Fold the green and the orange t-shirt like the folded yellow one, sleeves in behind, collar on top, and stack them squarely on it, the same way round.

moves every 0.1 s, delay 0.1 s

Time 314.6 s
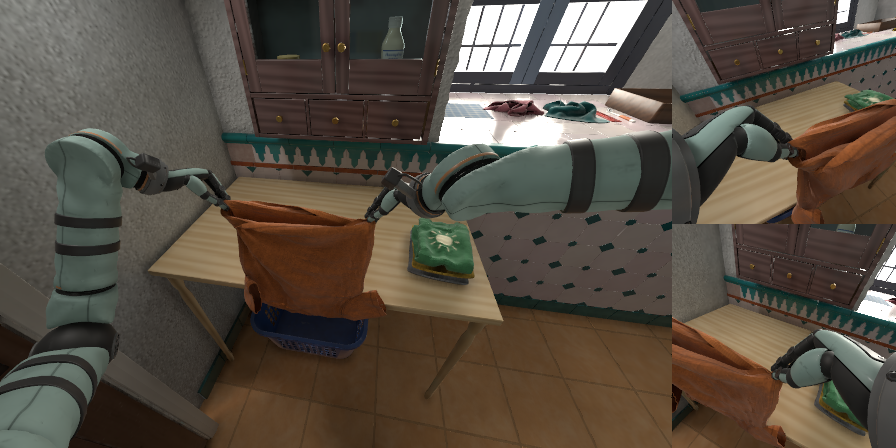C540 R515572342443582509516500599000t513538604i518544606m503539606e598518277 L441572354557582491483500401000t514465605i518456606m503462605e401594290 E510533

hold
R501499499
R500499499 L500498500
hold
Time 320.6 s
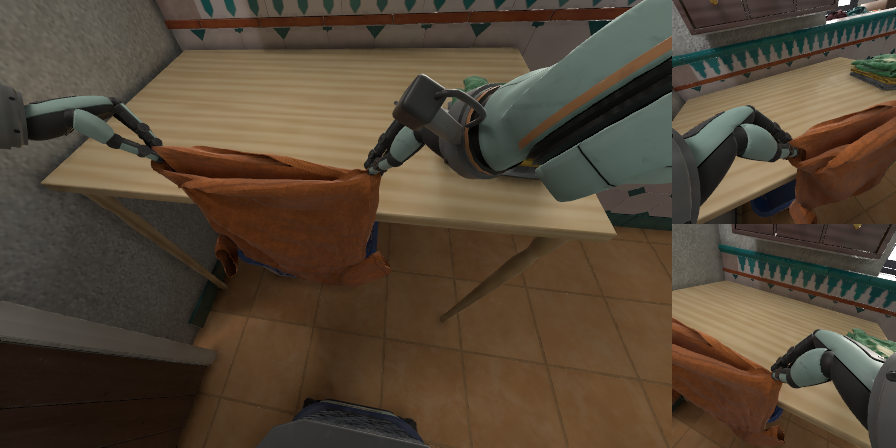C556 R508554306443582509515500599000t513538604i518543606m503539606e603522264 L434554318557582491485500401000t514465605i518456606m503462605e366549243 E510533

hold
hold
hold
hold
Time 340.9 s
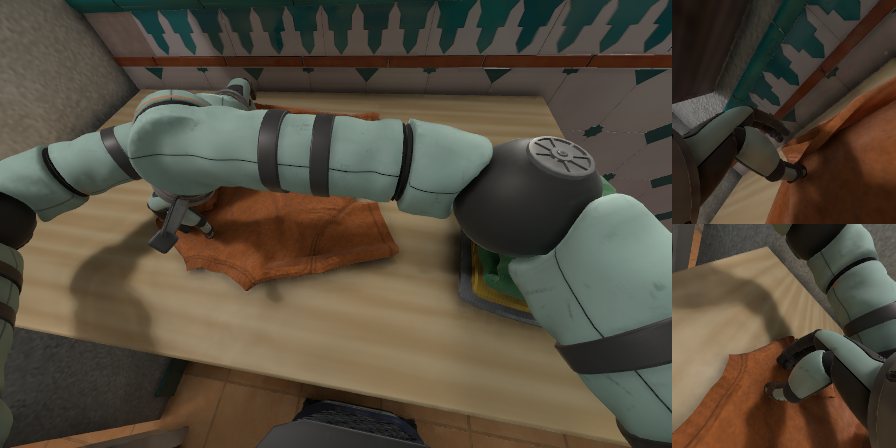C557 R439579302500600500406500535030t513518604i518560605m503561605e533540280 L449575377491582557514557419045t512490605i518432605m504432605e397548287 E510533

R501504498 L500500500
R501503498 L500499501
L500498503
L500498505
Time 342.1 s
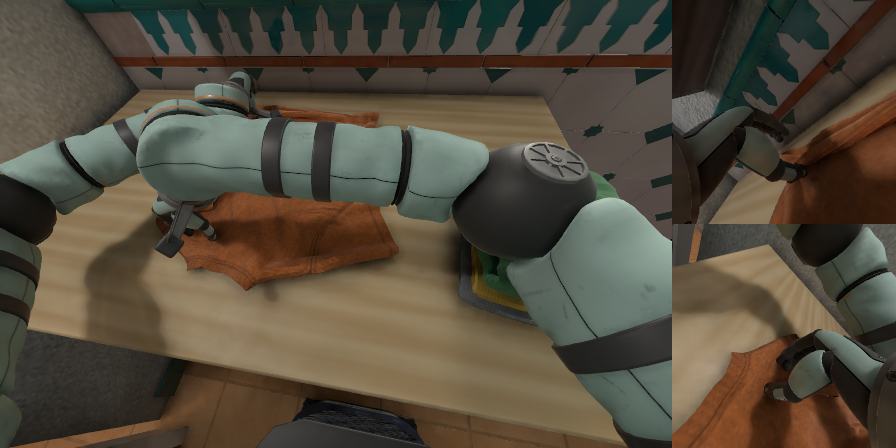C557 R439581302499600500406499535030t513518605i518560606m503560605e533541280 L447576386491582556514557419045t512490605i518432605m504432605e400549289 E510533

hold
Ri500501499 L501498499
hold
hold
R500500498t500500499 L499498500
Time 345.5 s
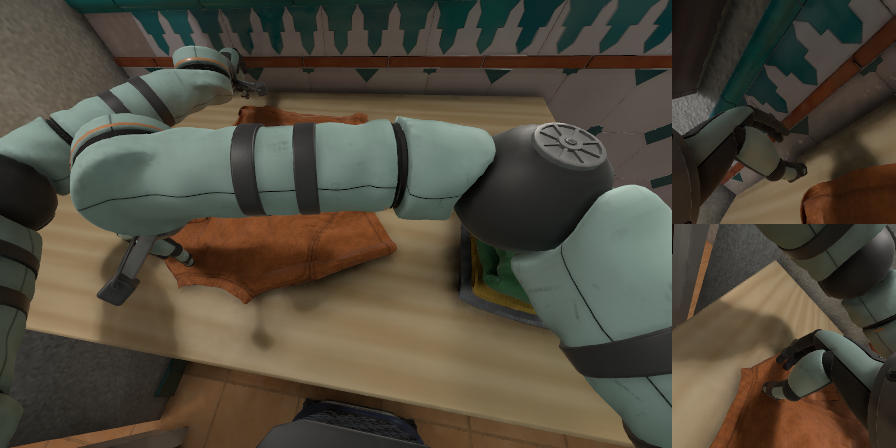C556 R436577290500600500406500535031t515517605i518560606m503561605e532537279 L442570396493584554513555417044t513489605i518432605m504432605e404545291 E510533

R509480501495503505500 L492486497491510494500
R512481502494503505500 L491487495491510494500
R515481503494503505500 L490489493490510494500
R517483503495504505500 L489490490490510494500
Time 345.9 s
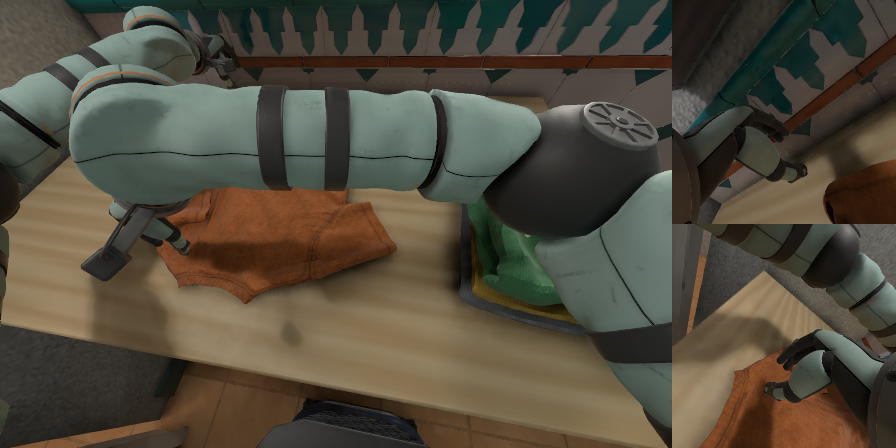C556 R440568290493599492408496539030t513518604i517560605m503561605e537534281 L438564395509591540503540409045t513489605i518432605m504432605e401539289 E510533

R519484503495504505500 L489492488491510494500
R521486504495503505500 L488493487491509494500
R521488504495502505500 L488495486491509495500
R521490504495502504500 L489497485493508496500
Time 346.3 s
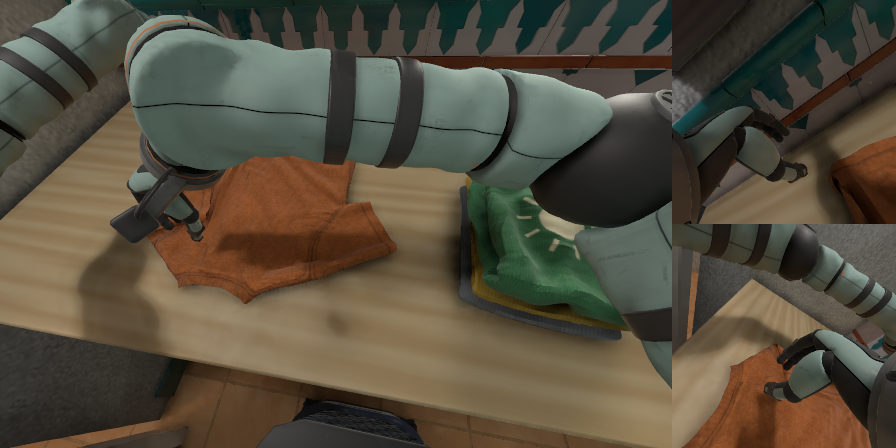C556 R448562292484598486411492545030t513518604i517560605m503561605e547534282 L433562390523594525492527404045t513489605i518432605m504432605e397536287 E510533

R518492503496502503500 L491498486494507496500
R511494501 L495497490
hold
L501498498
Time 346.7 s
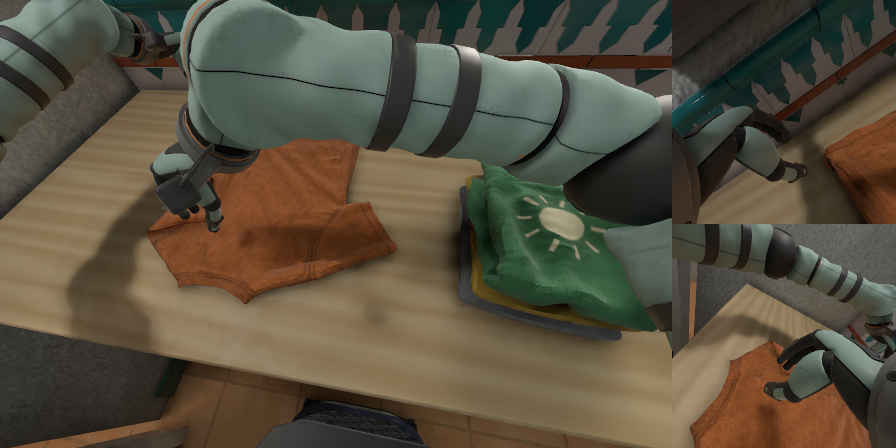C556 R454559293480596482412491547030t513518604i517560605m503561605e555535283 L429562385528594517486521403045t513489605i518432605m504432605e394537285 E510533

hold
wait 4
L501497498
hold
L501498498
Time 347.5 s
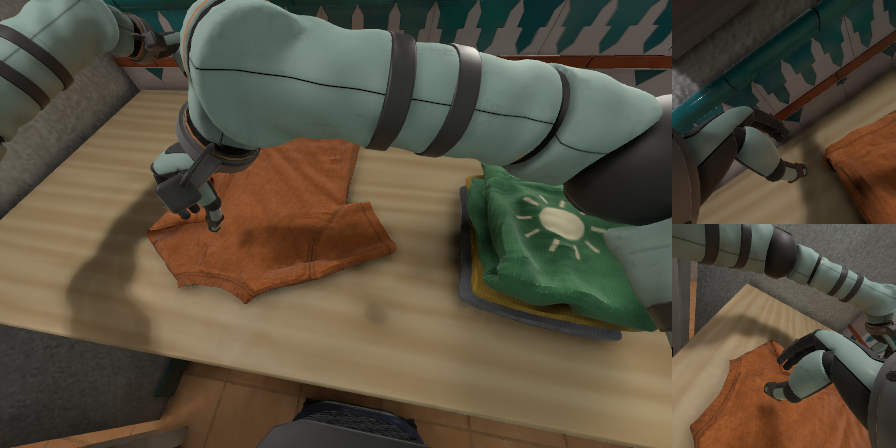C556 R454559293480596482412491547030t513518604i517560605m503561605e555535283 L429562385528594517486521403045t513489605i518432605m504432605e395537285 E510533

hold
R500500501t500495500i500505500m500505500 L502499497500502500500t500498500i500501500m500501500
R498501504501499501500 L502500496502506501500t500492499i500505499m500503499
R496502506503497501500 L503501496503509502500t500498500i500501500m500501500
R495503507503497501500 L503502495504510502500t500491499i500506500m500503500
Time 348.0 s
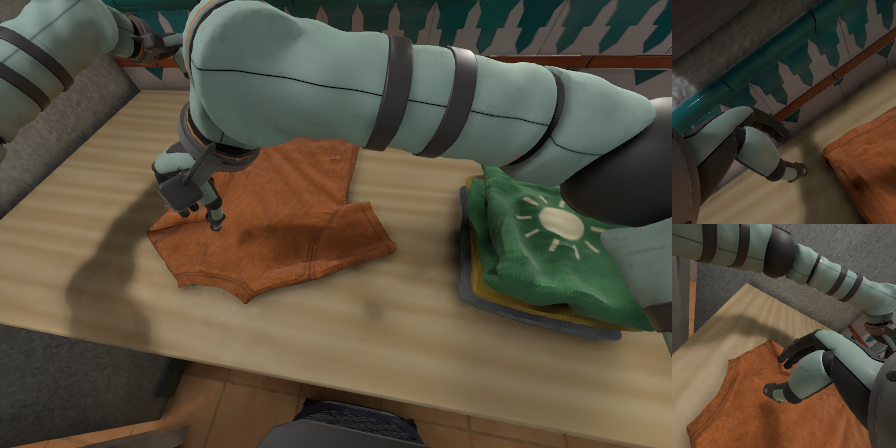C556 R453560295480596482412490546036t513515604i517564605m503564605e554536283 L430562385528594516482522404042t513488605i518433605m504433605e394537285 E510533

R495503508503497501500 L503503495504511502500t500502500i500500501m500500501
R495503509504496501500 L503503494504512502500
R495504509504496501500 L504503494505513502500i500498500
R494504509504496501500 L504503494505514503500
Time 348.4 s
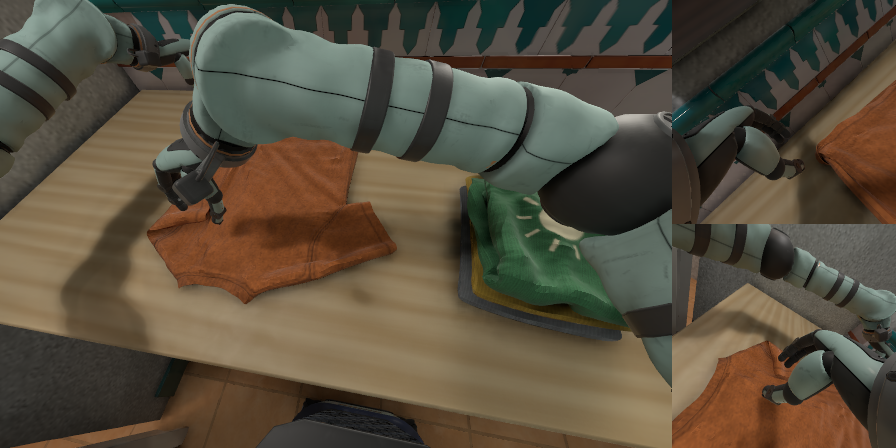C556 R451562299480597486410487541039t513514604i517565605m503566605e552539283 L431564383528594517465527410037t513485604i518436606m504434605e393540284 E510533

R494504510504495502500 L504503494505514503500e505507504
R494504511505495502500 L504504493505514502500
R494505511505496501500 L504504493505515503500
R493505511505496501500 L504504493506515503500
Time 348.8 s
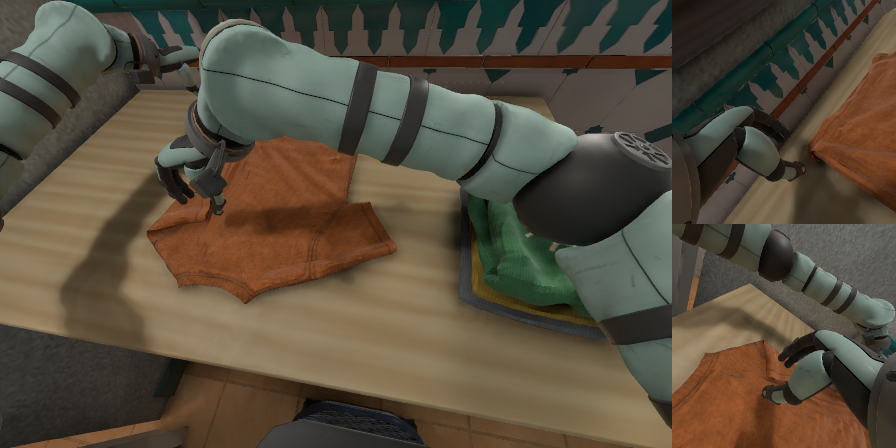C557 R448564304479597490407483533039t513514604i517565605m503566605e548543283 L432566381528594519446532422040t513487604i518435605m504434606e394543284 E510533

R493504511504495502500 L503504493506515503500
R494504511504495502500 L504504493505515503500
R494505510505496501500 L504503494505515503500
R494504510505496501500 L504503494505514503500
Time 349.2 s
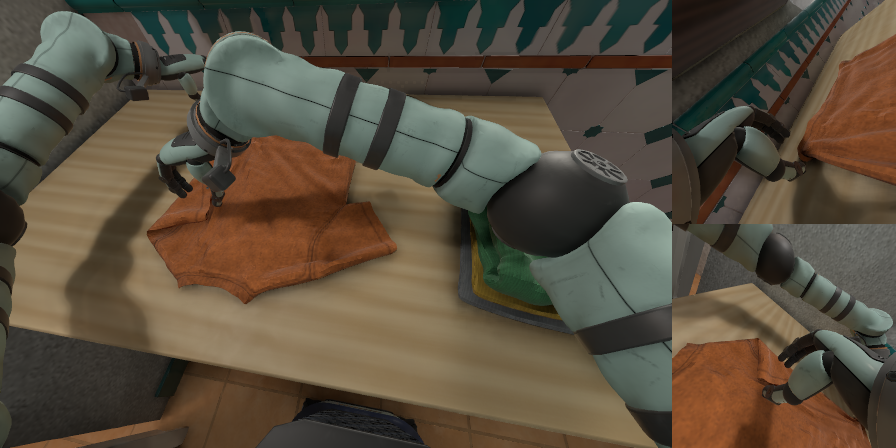C556 R445567310477597494405480525039t513514604i517565605m503566605e543546282 L434569379528594520428535439040t513487604i518435605m504434606e396547286 E510533

R494504510504496502500 L504503493505514503500
R495504510504496502500 L504503493504513502500
R495503509504496501500 L503503494504512502500
R495502508504496501500 L503503494504512503500
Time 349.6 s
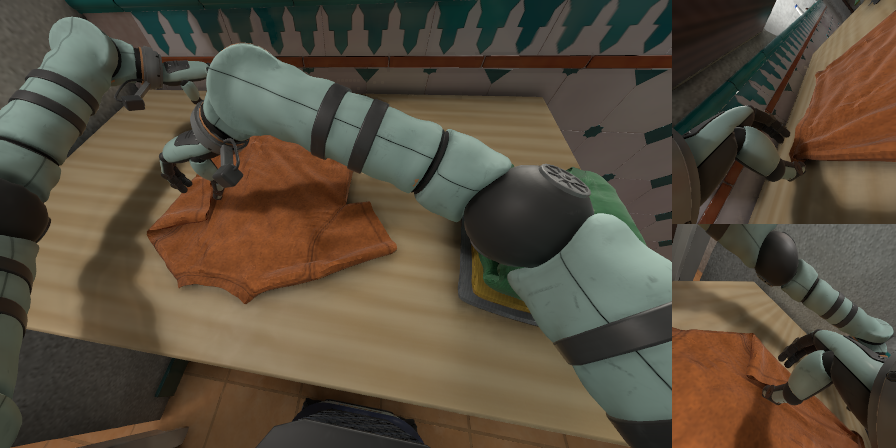C557 R442570315476597499405476518039t513514604i517565605m503566605e539548281 L435571377529593521416536459040t513487604i518435605m504434606e399549288 E510533

R496502507504497501500 L503502494504511503500
R496502506503498501500 L504501495503509502500
R498501504502498501500 L503500496502506501500e514504508
R500500501 L502499496501503500500
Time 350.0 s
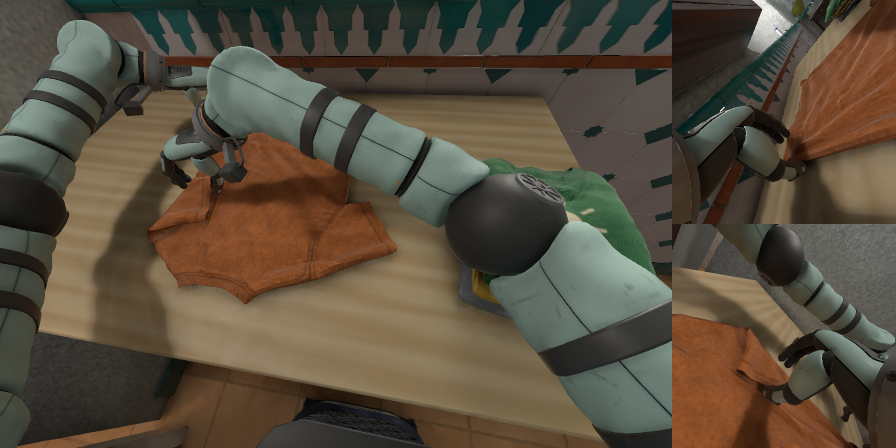C557 R439571319474597502404474512039t513514604i517565605m503566605e534549279 L436573376529593521409534475040t513487604i518435605m504434606e403549291 E510533

R501499499
hold
hold
L501498498
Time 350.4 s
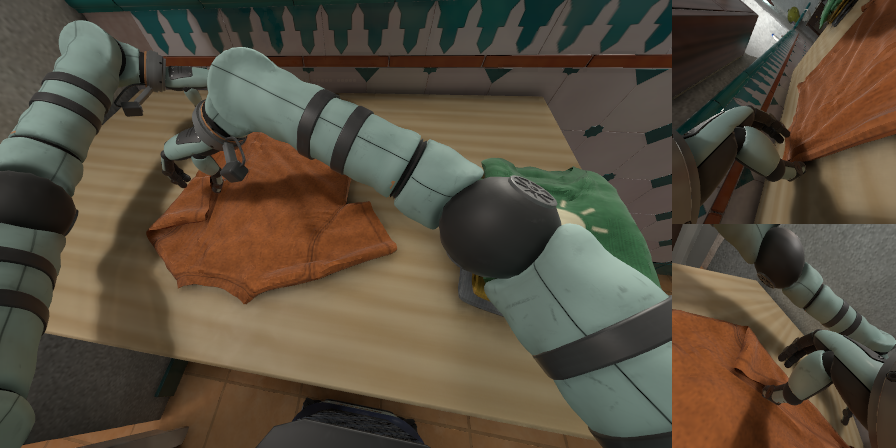C557 R439572319474597503404474511039t513514604i517565605m503566605e533549279 L436573375530593521409535478040t513487604i518435605m504434606e404550291 E510533

hold
R502498498
hold
hold
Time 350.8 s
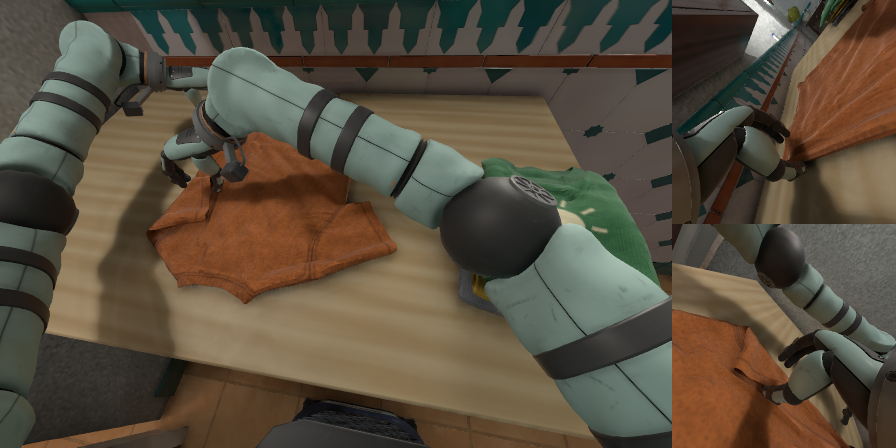C557 R439572319474597503404474511039t513514604i517565605m503566605e533549279 L436573375530593521409535478040t513487604i518435605m504434606e404550291 E510533

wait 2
R502498498 L502498497
R504498498 L504498497 B500503500
R507498497 L507498497 B500506500
R509499497 L509499497 B500508501
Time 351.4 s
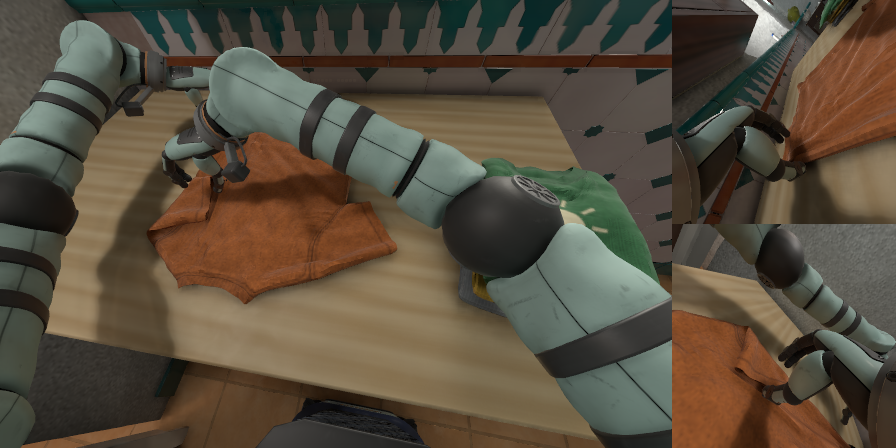C557 R439571319474596503404474511039t513514604i517565605m503566605e534550280 L436573375530593521409534478040t513487604i518435605m504434606e404551291 E510533

R511499497 L512499497 B500510501
R514498497 L514498496 B500512501
R516498497 L516497496501501500500 B500513501
R516498497500501500500 L516498496 B500514502
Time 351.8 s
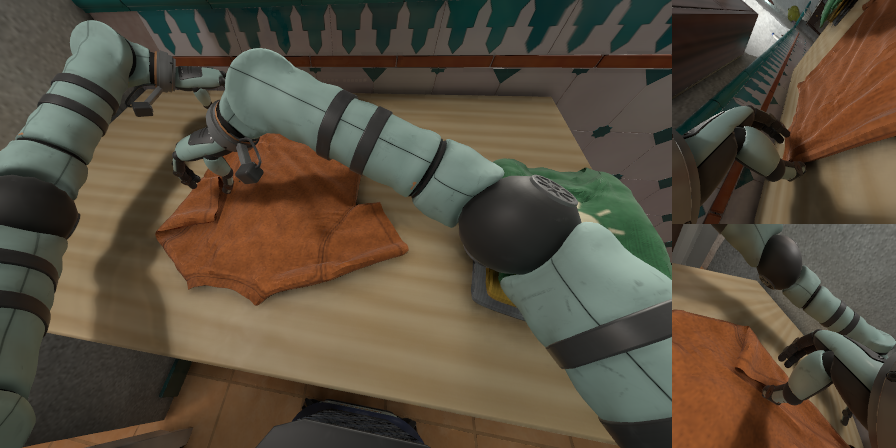C557 R444572319474596503404474511039t513514604i517565605m503566605e539551281 L441573375530593521409534478040t513487604i518435605m504434606e403552291 E510533

R517499497 L517498496 B500515502
R516499496e515501502 L517498496 B500515501
R515498496 L516498496 B500514501
R514498497 L514498496 B500512501
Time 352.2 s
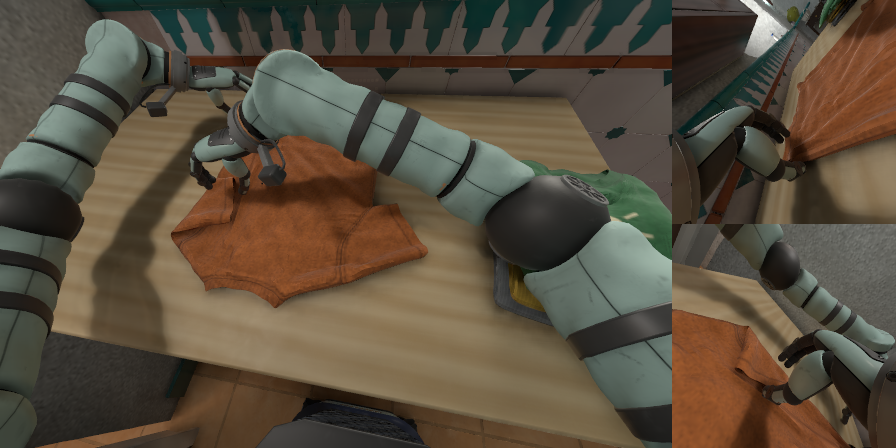C557 R451572318474597503404474512039t513514604i517565605m503566605e547552282 L448573374530593522409534479040t513487604i518435605m504434606e404553291 E510533

R512499497 L512498497 B500510501
R509498498 L509498498 B500508501
R506498498 L507498497 B500505501
R504498498
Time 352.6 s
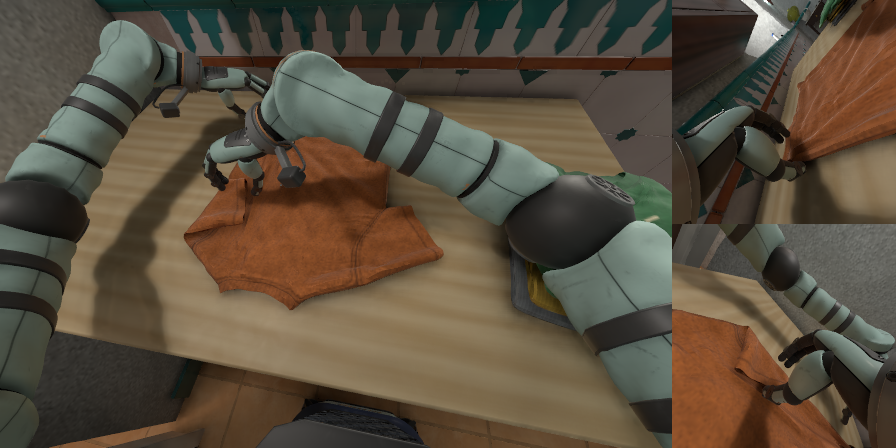C556 R456572317474596503404474512039t513514604i517565605m503566605e552553282 L453573373530593522409535479040t513487604i518435605m504434606e405554291 E510533

hold
hold
hold
L500498499
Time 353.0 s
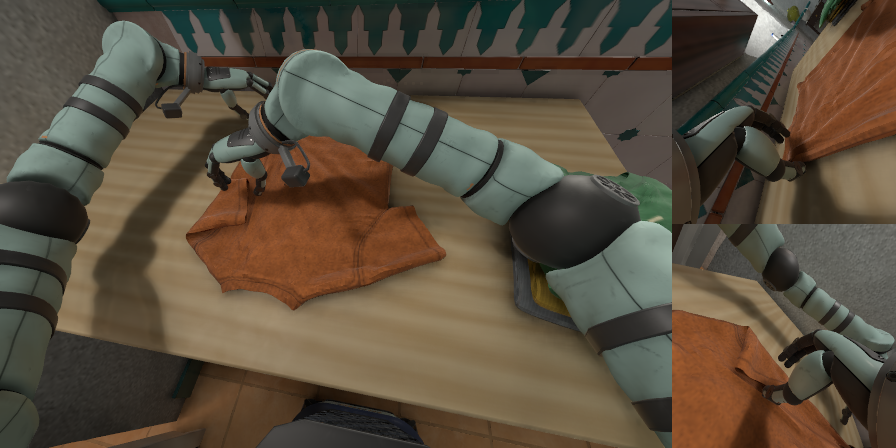C556 R456572317474596503404474512039t513514604i517565605m503566605e553553282 L454573373530593522409535479040t513487604i518435605m504434606e404554291 E510533

hold
hold
hold
hold
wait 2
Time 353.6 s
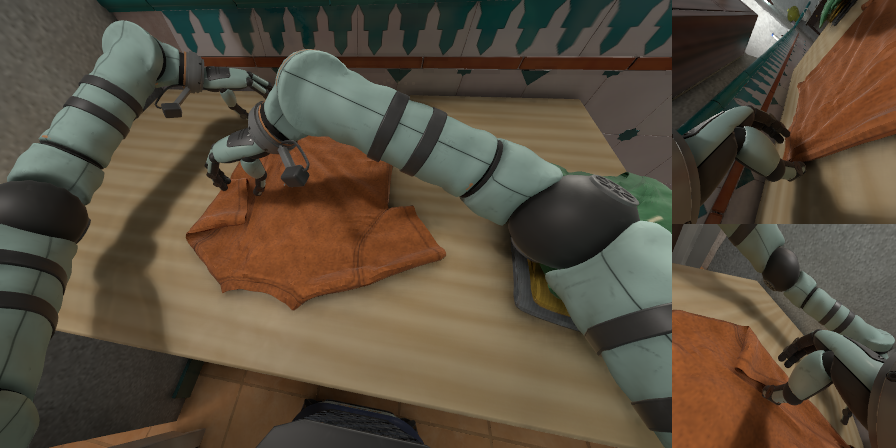C556 R456572317474597503404474512039t513514604i517565605m503566605e553553282 L454573373530593522409535479040t513487604i518435605m504434606e405554291 E510533

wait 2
Re500496501
Re504483502
Re506472502
Re504468501
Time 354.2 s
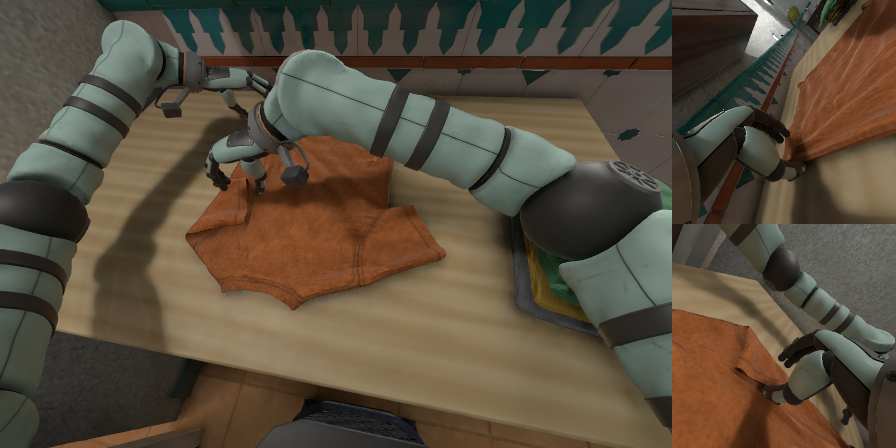C556 R456572317474597503404474511039t513514604i517565605m503566605e554550283 L454573373530593522409535479040t513487604i518435605m504434606e405554291 E510533

Re502469500
Re499471499
Re498480499
hold
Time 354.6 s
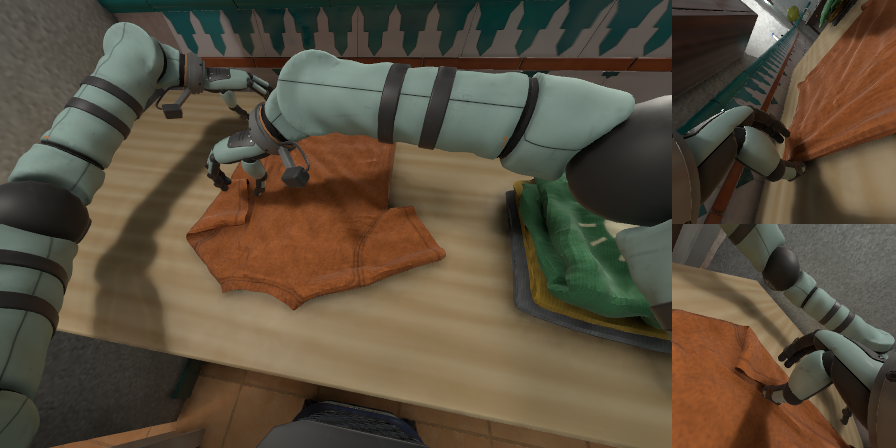C556 R456572318474596503404474512039t513514604i517565605m503566605e556535283 L454574373530593522409535479040t513487604i518435605m504434606e405554291 E510533

hold
hold
hold
R498502498500500497500 L502501498499500502500
R495505498499500495500 L503503499497500504500
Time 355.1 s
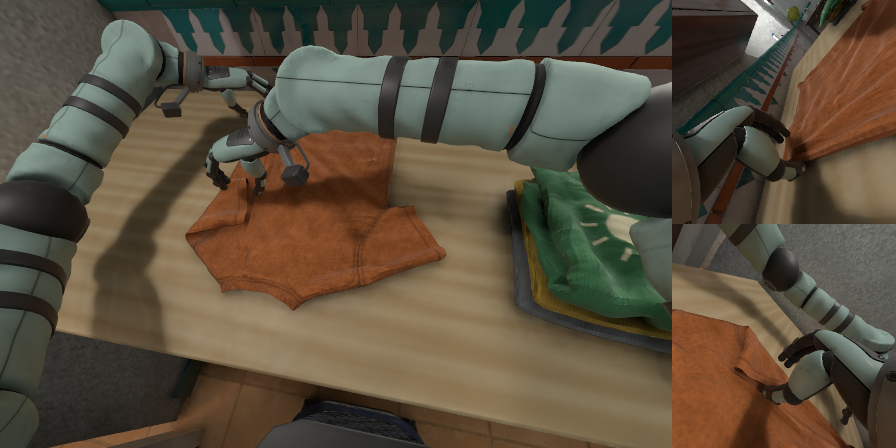C556 R456572317474597503404474512039t513513604i517565605m503566605e556532283 L454573373530593522409535479040t513487604i518435605m504434606e405554291 E510533

R493507498499500493500 L503505499497501505500
R492508499499500492500 L504506499497501506500
R491509499499500491500 L504506499496501506500
R492509498500500491500 L504506499496501506500
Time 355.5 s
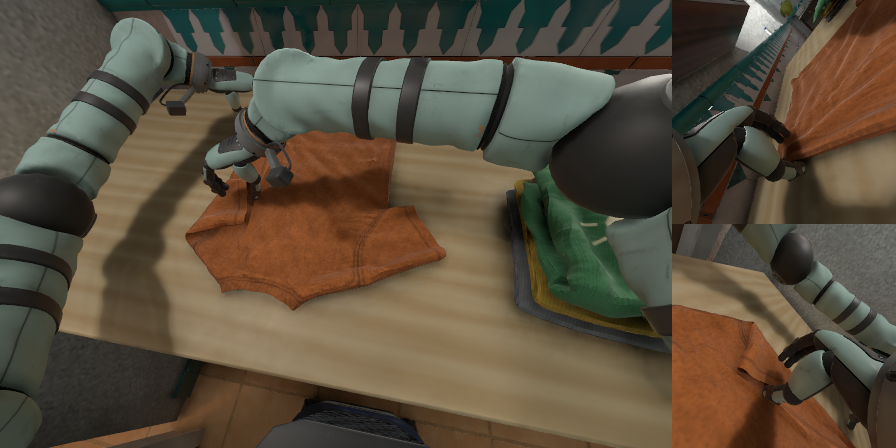C556 R453576317484599501402484512039t513513604i517565605m503566605e548531282 L455576373524596517406527478040t513487604i518435605m504434606e408553293 E510533

R493508498500500493500 L504505498496501506500
R494506498500500494500 L503503498497500505500
R497502498 L502501499
L501499498
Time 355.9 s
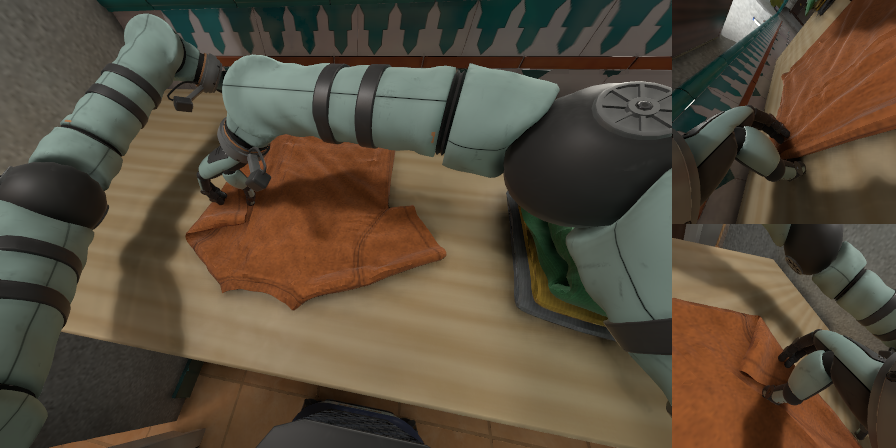C556 R450580317495600500401495512039t513513604i517565605m503566605e539531281 L456579373516598511404518478040t513487604i518435605m504434606e412551295 E510533

hold
hold
R500498499t500503500i500498500m500497500 L501498498t500497500i500503500m500504500
R498498499t500505500i500495500m500495500 L502499498t500495500i500505500m500506500
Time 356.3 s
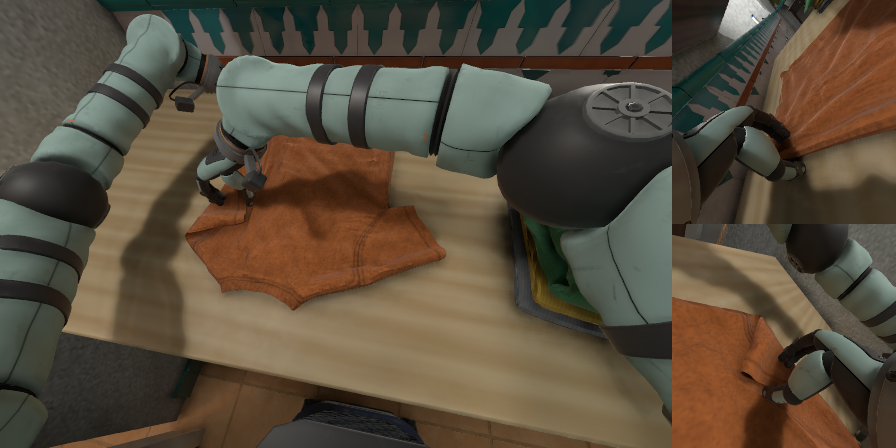C556 R450580317496600501401496512039t513514604i517565605m503566605e539531281 L456580373515598511404518478040t513487604i518435605m504434606e412551295 E510533

R498498499t500505500 Li500505500
R499498499t500505500i500496500m500495500 L502498498t500496500i500505500m500506500
R499498499t500504500i500496500m500495500 L502498498t500496500i500505500m500506500
R498498499t500504500i500496500m500495500 L502499498i500505500m500506500
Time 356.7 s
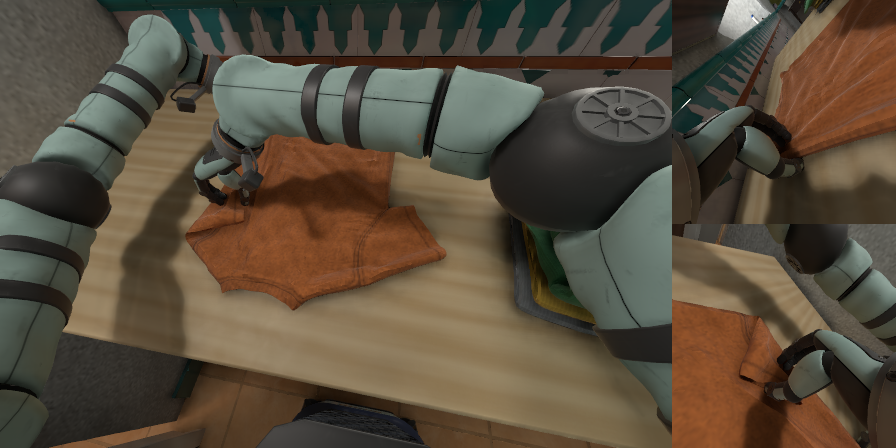C556 R449580317496600501401496512030t513518604i517561605m503561605e538532280 L456580374516598511404518478030t513482604i518440605m504440606e413551295 E510533

R498499498t500504500i500496500m500495500 L502499498t500497500i500505500m500506499
R498499498t500504500i500496500m500495500 Lt500496500i500505500m500506499
R499498499t500504500i500496500m500495500 L502498498i500505500m500506500
R499498499t500504500i500496500m500495500 L502498498t499496500i500506500m500505500
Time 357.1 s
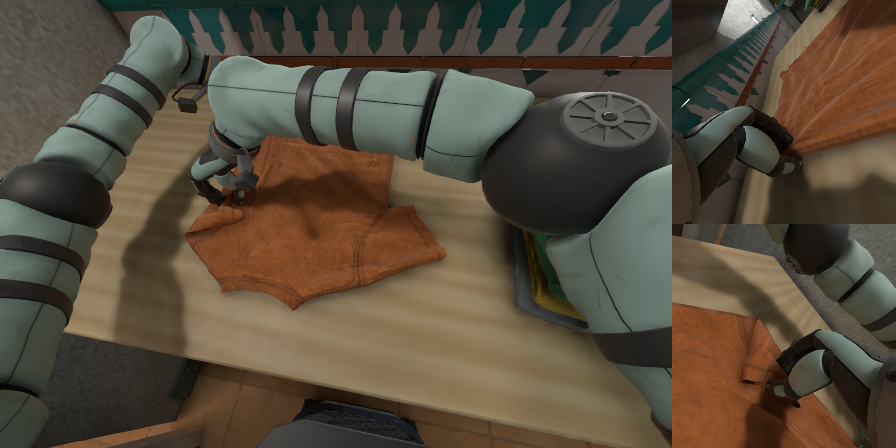C556 R448580317496600501401496512019t513523604i517555605m503554605e536532280 L457580374516598511404518478018t513478604i518447605m504448605e413551295 E510533

R499498499t500504500i500496500m500495500 L502498498t499496500i500506500m500505500
R499498499t500504500i500496500m500495500 Lt500496500i500506500m500505500
R498498499t499505500i500496500m500495500 L502499498t500496500i500506500m500505500
R498498499t499505500i500496500m500495500 Lt500495500i500506500m500505500
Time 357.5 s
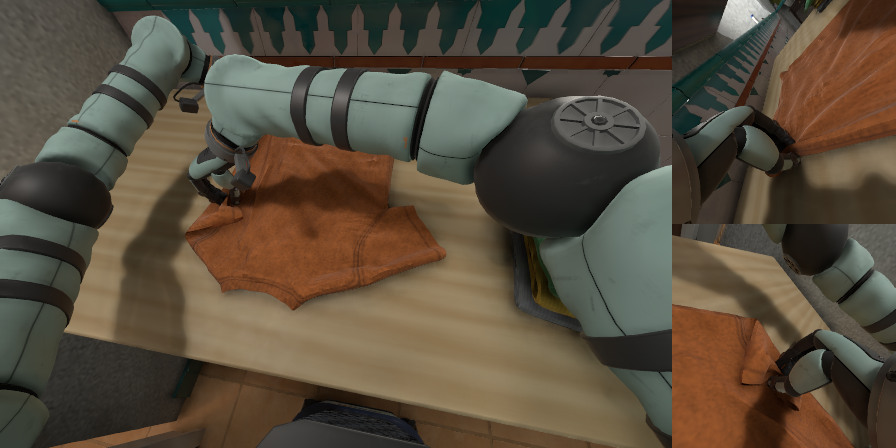C556 R447580318496600501401496512009t513527605i517551605m503548605e535532280 L457580374516598511404518478008t513474604i518453606m504454605e413552295 E510533

Rt500505500i500496500m500495500 Lt500495500i500506499m500505500
Rt500505500i500496500m500494500 Lt500495500i500507498m500506500
Rt500505500i500496500m500494500 Lt500494500
Rt500506500i500495500m500494499 Lt500496499i500503499m500503499
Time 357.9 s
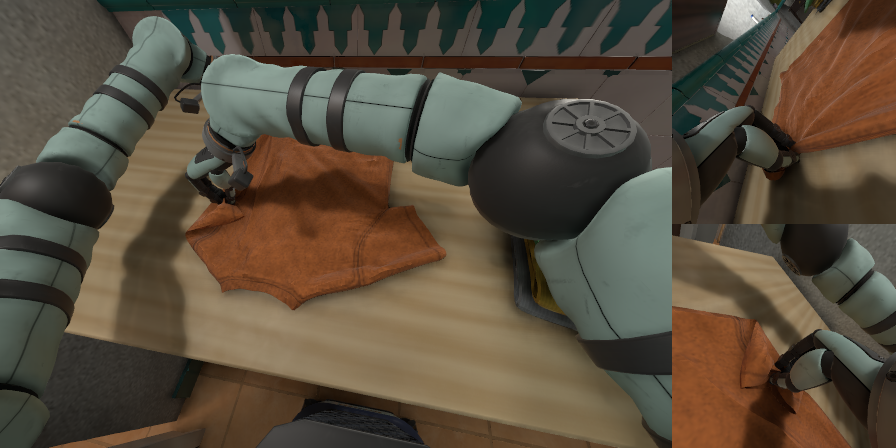C556 R446580318496600501401496512001t513531605i517547605m503543606e534533279 L458581374516598511404518478001t512472605i518458606m504458606e413552296 E510533

Rt500508499i500494500 Lt502484495i498510496m500507496
Rt500504499i500493499 Lt503472488i497518491m501511493
Rt500505498 Lt505464482i496523487m502514492
Rt501519494i499489496m502492496
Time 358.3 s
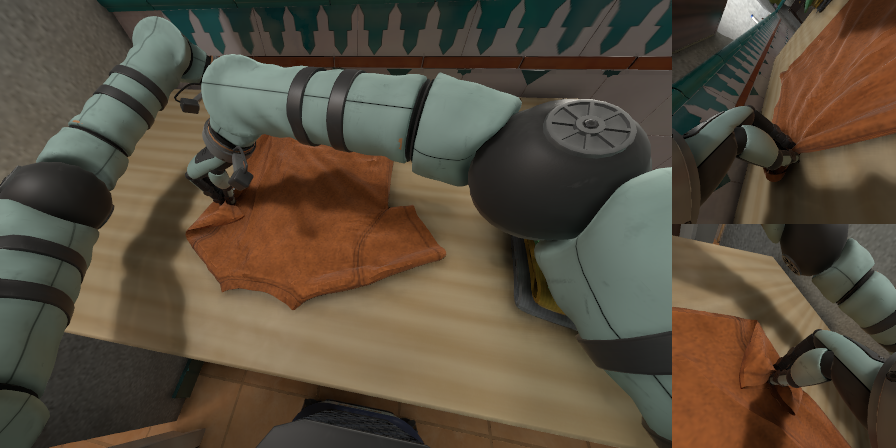C556 R446580318496600501401496512000t513531606i518545606m502541607e534533279 L458581374516598511404518478000t512471605i517460605m502459606e413552296 E510533

Rt503531487i498483492m502489494
Rt505539480i497477488m502486492
hold
hold
hold
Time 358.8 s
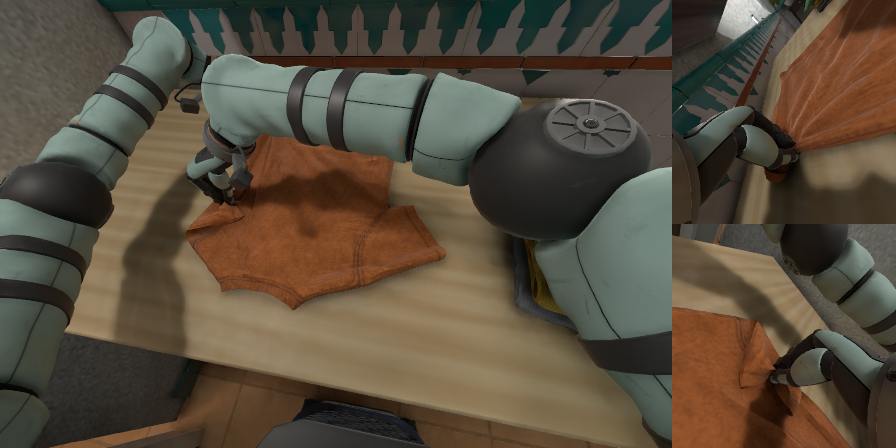C556 R446580318496600501401496512000t514532606i518544606m503540606e534533279 L458581374515598511404518478000t513470605i518459605m503460606e413552296 E510533

hold
L500499498
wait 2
R502493498 L503495497502500502500
R504488498 L505492496504501504500
R505485498 L506489496505501506500
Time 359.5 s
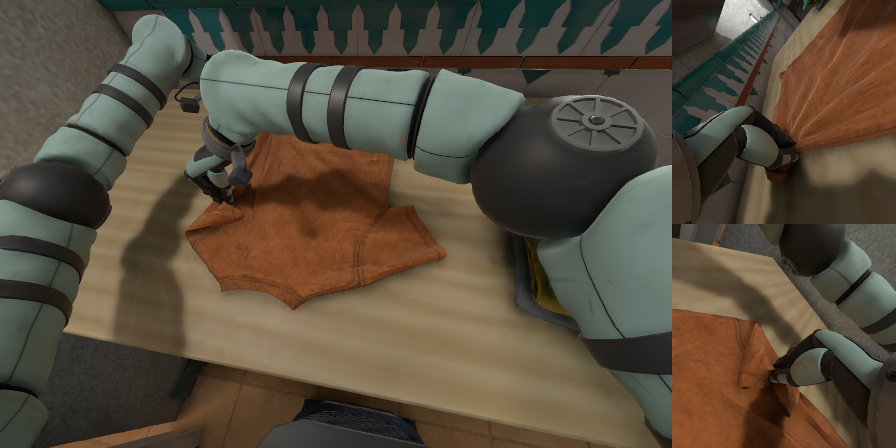C557 R446578318496600501401496512000t514532606i519544606m503540606e534532279 L458580373513598513404516478000t513470605i518459605m503461606e413552295 E510533

R506484498500499500500 L507488496505500506500
R507482498 L508488496506500506500
R508482498 L509490496507501507500
R510483498500499499500 L510491496507502507500
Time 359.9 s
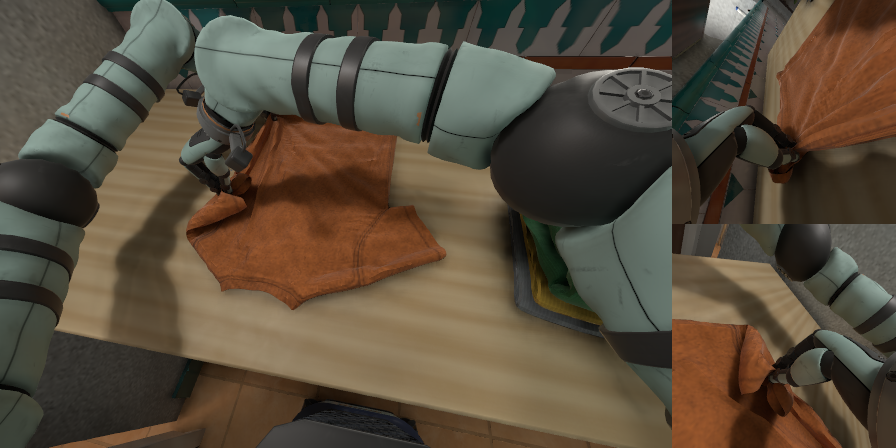C556 R449572318496600501401496511000t514532606i519544606m503540606e536529280 L460576373504598521402509480000t513470605i518459605m503461606e410550295 E510533

R511484497 L510492495506502507500
R512485497499499499500 L511493495506502507500
R512485497500498499500 L511494496506503507500
R513486497500498498500 L510495496506503506500
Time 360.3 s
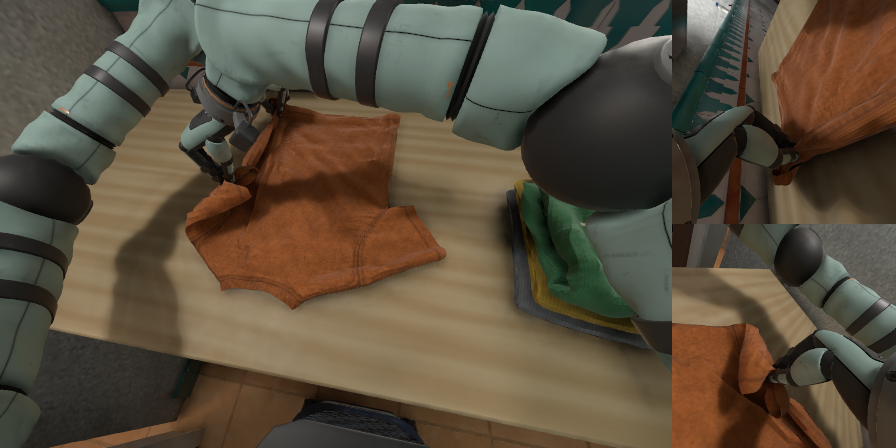C556 R453566317498600500400498509000t514532606i519544606m503539606e540525280 L465573372495595530401500484000t513470605i518459605m503461606e410548294 E510533

R513488497 L510495495506503505500
R512490497500499499500 L510496495505503505500
R511491497500499499500 L509497496504502505500
hold
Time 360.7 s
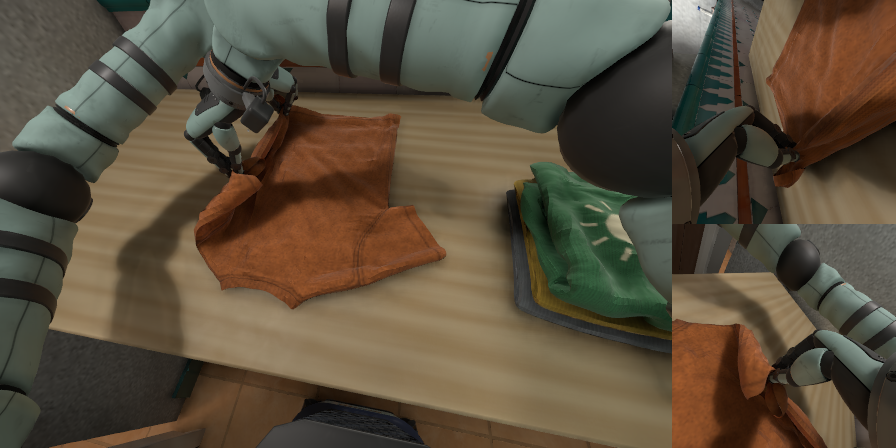C556 R458561317500600500400500507000t514532606i519544606m503539606e544522280 L468572371488592538401493488000t513470605i518459605m503461606e410547295 E510533

R503497498
hold
hold
hold
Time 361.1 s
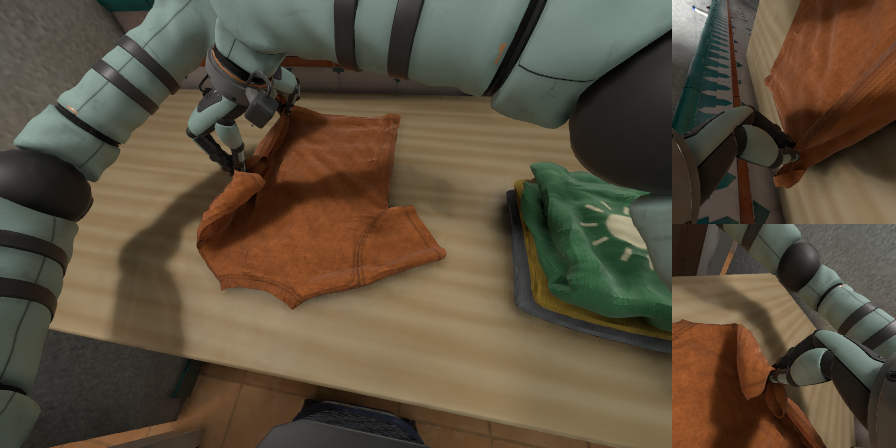C556 R459560316500600500400500507000t514532606i519544606m503539606e545522280 L469572371487591539401491488000t513470605i518459605m503461606e411547295 E510533

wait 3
R507500497500499500500 L503499498501501501500
R513501496e512500501 L504499498501501502500
R517502495500499500500 L506499498501501503500
R519502494500499500500 L506499497501502504500
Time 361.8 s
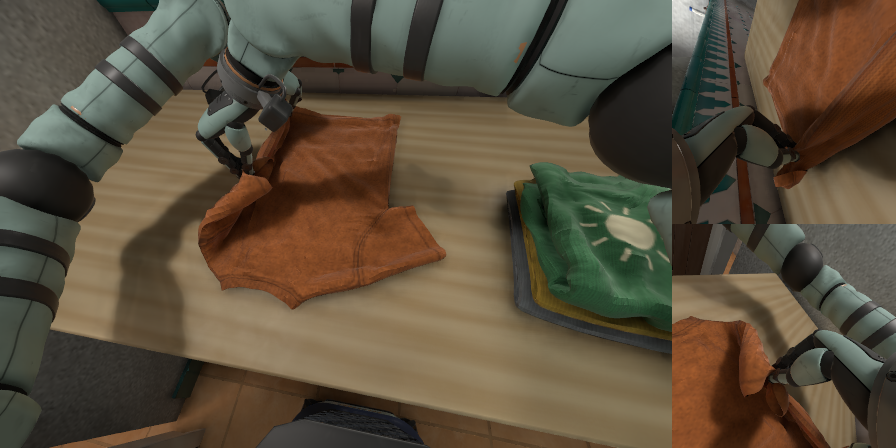C556 R463561316500600500400500506000t514532606i519544606m503539606e549522280 L470573371486590540401490489000t513470605i518459605m503461606e411547295 E510533

R519505495500498500500 L506501497502502504500
R518506496 L506501498502502504500
R517508495500498500500 L506501497501502504500
R516509495 L506501497501502504500
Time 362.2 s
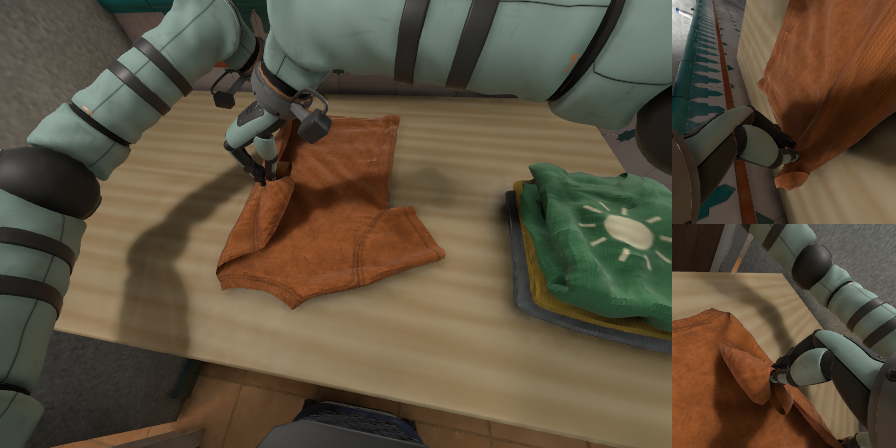C556 R470565314500600500400500504000t514532606i519544606m503539606e557523281 L472574370482589543402484492000t513470605i518459605m503461606e413547296 E510533

R515511495500498500500 L507502497502502504500
R514513496500497500500 L507503497501502504500
R512514496 L507504497501501504500
R511514497499498499500 L506504497501501503500
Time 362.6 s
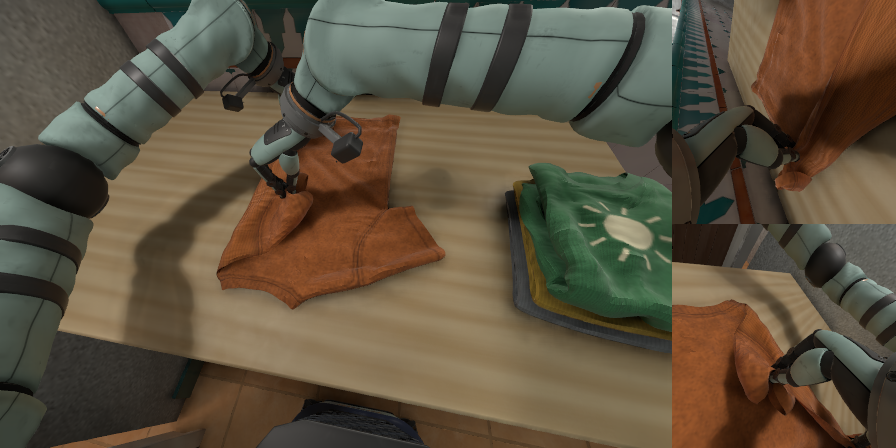C556 R476570313499600500400499500000t514532606i519544606m503539606e564526281 L475576370478587545403478494000t513470605i518459605m503461606e415547297 E510533

R509514497e505509501 L506503497501501503500
R506512498500499500500e504508501 L505503497501501503500
R504507498 L503501498
hold
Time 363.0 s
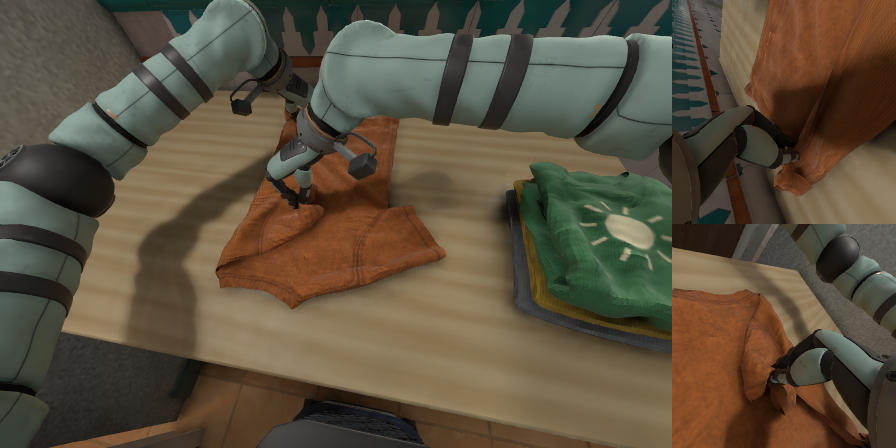C556 R480576312500600500400500498000t514532606i519544606m503539606e567529281 L476577369475585546404474495000t513470605i518459605m503461606e417547297 E510533

hold
hold
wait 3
R500498499
hold
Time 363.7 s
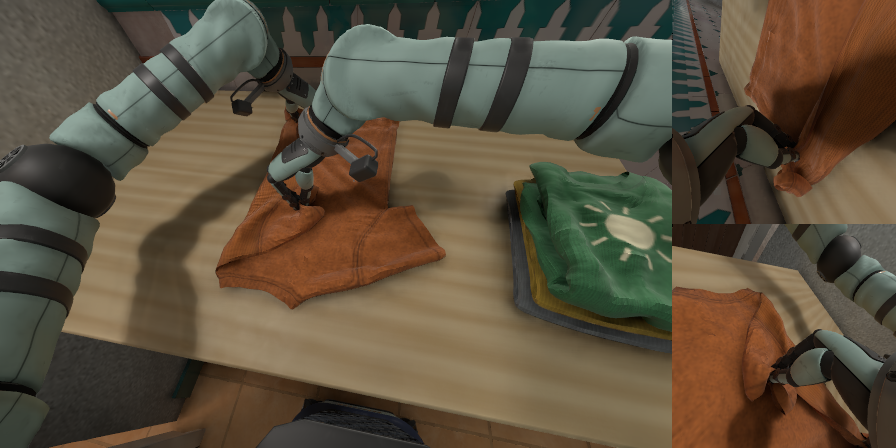C556 R480577312500600500400500498000t514532606i519544606m503539606e568529281 L477577369475585546403474495000t513470605i518459605m503461606e417547297 E510533

hold
hold
R500500499500500499500 L504498498498500498500
R499501498500500498500 L507498498496500496500
R498501498501500497500 L508499498496501495500
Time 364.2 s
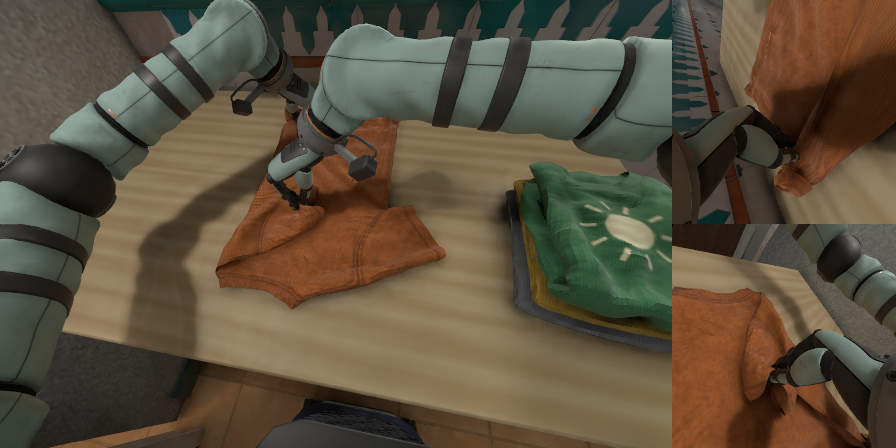C556 R479577312501600500400501498000t514532606i519544606m503539606e567529282 L477577369476586545403475495000t513470605i518459605m503461606e417547298 E510533

R498501498501500497500 L508499497496501494500
R499501498500500497500 L508499497496501494500
R499501499500500497500 L508498498496501495500
hold
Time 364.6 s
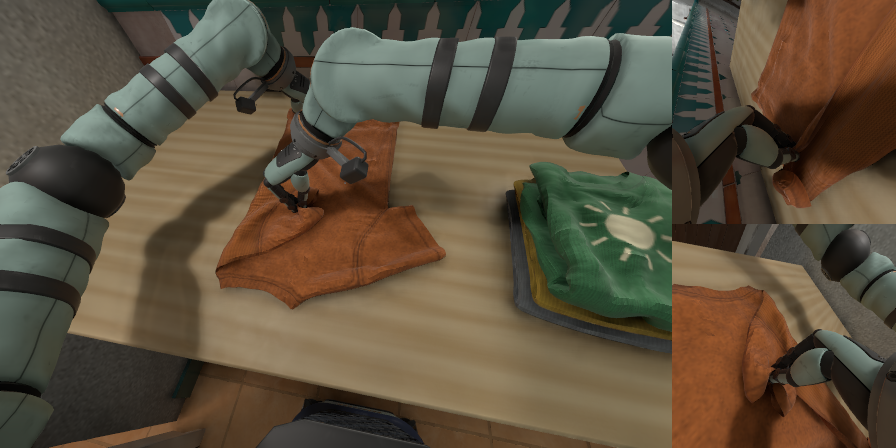C556 R479578312505600500400505498000t514532606i519544606m503539606e565528282 L481578368484590539401484498000t513470605i518459605m503461606e419548298 E510533

hold
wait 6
L501498498
Ri497477488 L501498498500500499500
R501498498500500502500t502528487i498485492m501494495 L501498499498500497500t503474488i497515492m501505496
